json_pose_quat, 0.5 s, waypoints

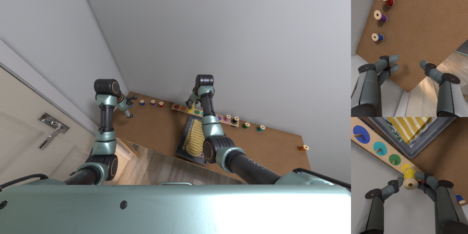R 627 -116 129, 21 10 -97, -44 90 0, 22, tips 0 -20 146, 12 19 147, -12 19 146. L 544 264 173, 22 -6 -97, -95 -25 -20, 44, tips 0 31 146, 12 -30 146, -12 -30 147. Base. Head 0 56. Camera 125 1 732, 56 0 -83, 0 -100 0
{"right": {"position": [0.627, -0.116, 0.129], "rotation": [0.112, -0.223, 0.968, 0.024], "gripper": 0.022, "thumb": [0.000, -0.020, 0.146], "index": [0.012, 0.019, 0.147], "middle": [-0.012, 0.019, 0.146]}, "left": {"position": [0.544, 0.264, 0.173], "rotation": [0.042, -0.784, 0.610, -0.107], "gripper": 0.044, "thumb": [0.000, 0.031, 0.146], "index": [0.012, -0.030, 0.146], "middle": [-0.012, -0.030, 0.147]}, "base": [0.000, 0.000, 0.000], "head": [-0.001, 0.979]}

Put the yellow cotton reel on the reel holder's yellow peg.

{"right": {"position": [0.660, -0.114, 0.105], "rotation": [0.113, -0.223, 0.968, 0.024], "gripper": 0.007, "thumb": [0.000, -0.011, 0.143], "index": [0.012, 0.012, 0.144], "middle": [-0.012, 0.012, 0.144]}, "left": {"thumb": [0.000, 0.032, 0.146]}}
